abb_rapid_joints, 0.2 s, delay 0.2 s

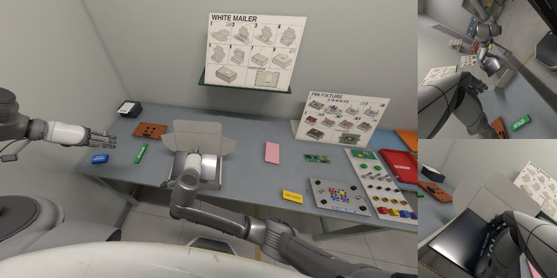R joints 21 -1 -75 101 -35 -91 73, 454 145 936, 33 3 -94, 94 7 33, 104, tips 8 -14 131, 25 120 130, 6 120 131, -11 119 129. L joints 53 122 -81 125 156 -31 -121, 397 501 1097, 47 7 -88, -14 99 0, 104, tips 9 10 133, 25 -111 135, 7 -113 135, -11 -113 132. Torso joints 855. Base. Head 10 50. Camera 129 18 1548, 63 10 -77, 17 -99 0
T_ROB_R: MoveAbsJ [20.9,-0.7,-74.9,100.6,-35.3,-91.1,73.3], vmax, fine, tool0;
T_ROB_R: g_MoveTo 103.7;
T_ROB_R: Set_thumb [8.3,-14.1,130.7];
T_ROB_R: Set_index [24.7,120.1,129.8];
T_ROB_R: Set_middle [6.2,120.1,131.3];
T_ROB_R: Set_ring [-11.5,119.4,128.8];
T_ROB_L: MoveAbsJ [53.1,122.0,-81.0,124.8,156.0,-30.7,-120.8], vmax, fine, tool0;
T_ROB_L: g_MoveTo 103.7;
T_ROB_L: Set_thumb [8.7,10.1,133.0];
T_ROB_L: Set_index [24.7,-111.3,135.2];
T_ROB_L: Set_middle [6.8,-112.6,135.2];
T_ROB_L: Set_ring [-11.2,-113.1,131.6];
Set_torso [854.8];
Set_base [0.0,0.0,0.0];
Set_head [9.7,50.4];

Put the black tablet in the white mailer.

T_ROB_R: MoveAbsJ [21.4,-1.0,-74.4,99.4,-36.0,-90.9,74.1], vmax, fine, tool0;
T_ROB_R: g_MoveTo 103.0;
T_ROB_R: Set_thumb [3.3,21.8,131.7];
T_ROB_R: Set_index [23.7,96.4,135.1];
T_ROB_R: Set_middle [6.2,103.1,133.3];
T_ROB_R: Set_ring [-11.2,102.4,132.7];
T_ROB_L: MoveAbsJ [53.1,122.1,-81.1,124.7,156.2,-30.8,-121.0], vmax, fine, tool0;
T_ROB_L: Set_thumb [8.6,10.2,132.9];
T_ROB_L: Set_index [24.1,-112.2,134.7];
T_ROB_L: Set_middle [6.7,-112.3,135.2];
T_ROB_L: Set_ring [-11.2,-113.2,131.5];
Set_head [9.8,50.3];
